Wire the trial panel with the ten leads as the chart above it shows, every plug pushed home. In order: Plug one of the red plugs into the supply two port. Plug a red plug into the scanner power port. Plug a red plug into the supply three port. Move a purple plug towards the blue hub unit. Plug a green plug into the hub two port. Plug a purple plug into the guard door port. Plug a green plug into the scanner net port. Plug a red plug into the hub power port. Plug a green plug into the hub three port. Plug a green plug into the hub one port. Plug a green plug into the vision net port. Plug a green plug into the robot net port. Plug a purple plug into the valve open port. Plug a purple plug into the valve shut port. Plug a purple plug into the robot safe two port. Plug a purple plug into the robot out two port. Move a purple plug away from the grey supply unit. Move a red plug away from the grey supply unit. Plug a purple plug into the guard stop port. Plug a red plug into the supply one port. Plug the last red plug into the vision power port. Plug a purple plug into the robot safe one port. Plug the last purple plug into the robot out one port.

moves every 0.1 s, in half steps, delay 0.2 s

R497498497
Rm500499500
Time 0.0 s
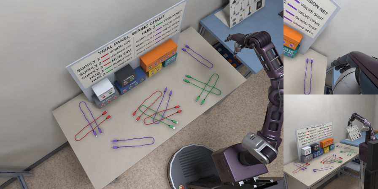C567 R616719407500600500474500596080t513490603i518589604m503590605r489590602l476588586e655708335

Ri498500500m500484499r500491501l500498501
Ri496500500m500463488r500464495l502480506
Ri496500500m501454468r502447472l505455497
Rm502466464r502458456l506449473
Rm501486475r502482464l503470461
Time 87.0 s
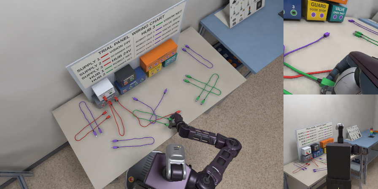C567 R547829340458590512528500596002t512528604i513549606m505536557r492534551l483533546e621781286

R499486503500490500500t501509498i501491497m500500498r500501498l500501499
R499480507500482500500t501508498i501492497m500501498l500501499
R498478512500472500500t501508498
R500480515500466500500t501507498i501493498r500501499l500501500e515450509
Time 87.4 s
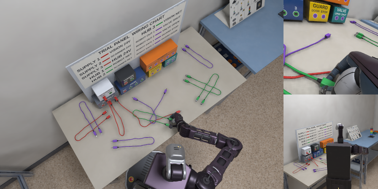C567 R547827340458590509522500598003t513527605i513549605m506537554r492534548l482534544e623779286

R499484518500460500500m500500501
R499490520500460500500r500501500
R499492520500458500500i501493498
R499492520500458500500m500500501r500500501
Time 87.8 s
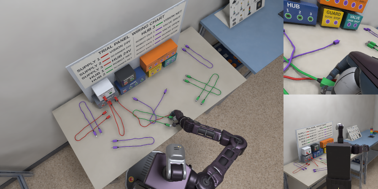C567 R547824343457590500500500600003t513527604i513550606m506537554r492535548l482535544e624772288

R498490520500458500500t500506498l500499501
R497492519500460500500
R498492516500466500500
R500494515500472500500
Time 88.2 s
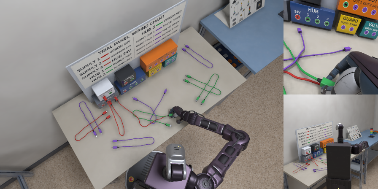C567 R547823346458590488472500596003t513527604i513550606m506537555r492535549l482534544e624761292

R499494520499472498500e485496515
R499496524501466497500e501554497
R497502519498458501500e501588493
R498502522501456502500
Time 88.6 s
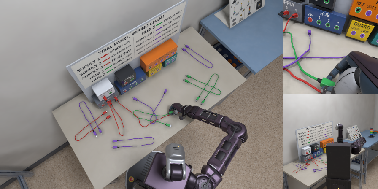C567 R547822351463590478451501587003t513527604i513550606m506537555r492535549l482534545e619753298

R495504524500458500500
R495506526500458500500
R495506524500458500500
R497506525502458499500
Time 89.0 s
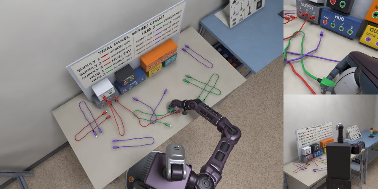C567 R547823355470590468428501569003t513527604i513550606m506537555r492535549l482534545e613765301

R495506526502458499500
R495506526502458499500
R495510524502460499500
R496516521505462496500
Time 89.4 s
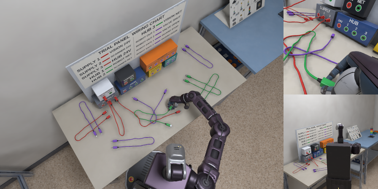C567 R547824360480590462411500546003t513527604i513550606m506537555r492535549l482534545e600770308

R496520517511466495500
R497520510519472492500
R498516505527478491500
R500508500533484491500e549490489
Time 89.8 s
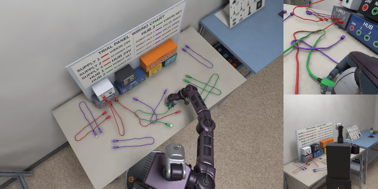C567 R547827363489592462404499527003t513527604i513550606m506537555r492535549l482534545e586771313

R500500496538488493500e573484479
R499498492541492494500
R498498490541492494500
R497500493539492495500
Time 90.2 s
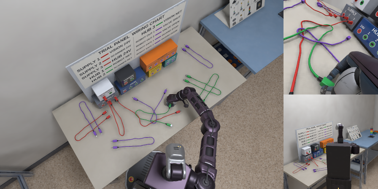C567 R547829364498599487401500516003t513527604i513550606m506537555r492535549l482534545e596769310

R497498493539490495500
R497500493539492495500
R499500492541492494500e539490480
R499500492540492497500e537490479
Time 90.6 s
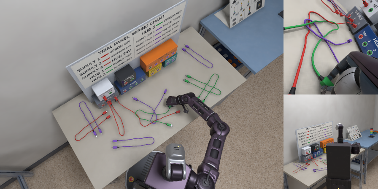C567 R547829364501599514400500510003t513527604i513550606m506537555r492535549l482534545e606768305

R499500492540490499500e533492480
R499502492540492499500
R500504494540492499500
R497504493540492499500
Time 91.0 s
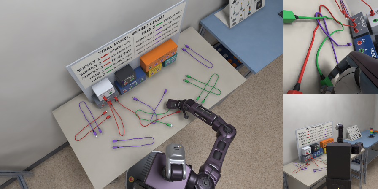C567 R547829363501593537400500505003t513527604i513550606m506537555r492535549l482534545e611766302

R497502493539490499500
R497502493539492499500
R498502494536492498500
R498504496532494498500
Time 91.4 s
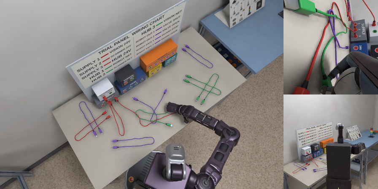C567 R547829363499580561400499499004t513527604i513550606m506537555r492535549l482534545e616767298

R499502498521496498500
R499502498511498500500
Rt499505499m500500501
hold
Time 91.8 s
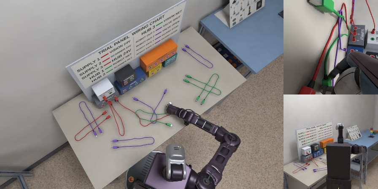C567 R547829363497567574400500495004t513527604i513550606m506537555r492535549l482534545e619777292

hold
hold
hold
hold
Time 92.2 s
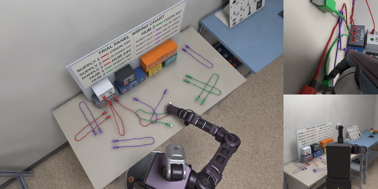C567 R547829363496567574400500495004t513527604i513550606m506537556r492535549l482534545e619777291

hold
hold
R498494501t499508498i501491497
R498488501t500512496i502487495m500500499
R497474499m500500498r499501499l500501499
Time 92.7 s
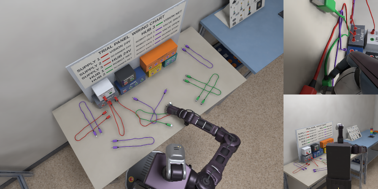C567 R547829363497567574400500495004t513527604i513550606m506537556r492535549l482534545e619777291

R498460501t500512496
R498450505m500500498r500501499
R500450511
R500462511
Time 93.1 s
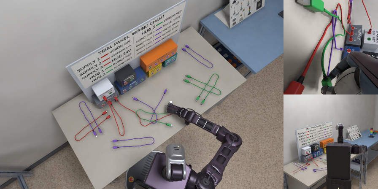C567 R547823363497567574400500495003t512528604i513549605m506537554r491536548l481535544e620774292

R501476508
R500488504500502500500
hold
hold
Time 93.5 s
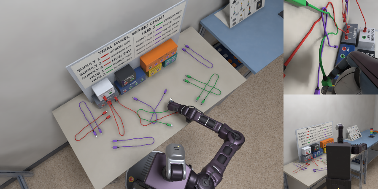C567 R548817365497567574400500495003t512528604i513549605m506537553r492536548l481535544e621768293

hold
hold
B504496507
Rt502512497r500500499l500500499 B511490521
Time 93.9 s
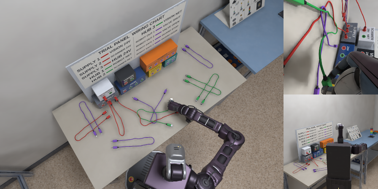C567 R548816365497567574400500496003t512528604i513549605m506537553r492536548l481535544e621768293

B519482536
B526476549
B532471560
B537467570
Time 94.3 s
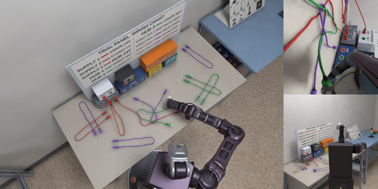C567 R545816370491567574401500487003t512527605i513549605m506537553r492536547l481535543e624768306

B540464576
B541464576
B540466574
B537468569
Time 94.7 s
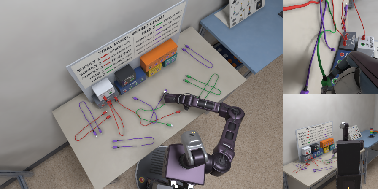C567 R538816380477567571405500469003t512527605i513549605m506537553r492536547l481535543e628768327

B532472560
B526476549
B519482536
B510490520
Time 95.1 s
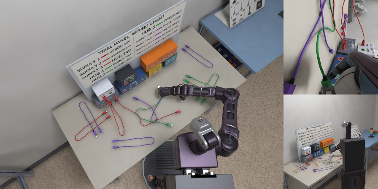C567 R529817389464567565413500452003t512527605i513549605m506537553r492536547l481535543e626768355

hold
hold
hold
hold
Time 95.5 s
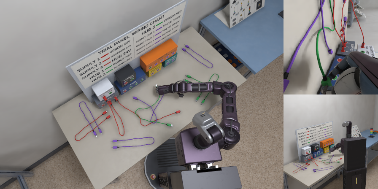C567 R526816391461567563415500447003t512527605i513549605m506537553r492536547l481535543e625768365

Rt502513496
hold
hold
hold
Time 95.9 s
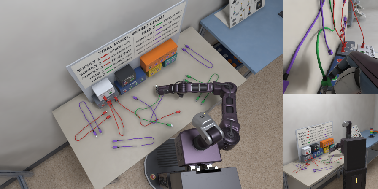C567 R526817391461567563415500447003t513527605i513549605m506537553r492536547l481535543e625768365

hold
R488492496497496499500
R476484495497492497500
R455478490494484496500
R440478490491480495500e432424524
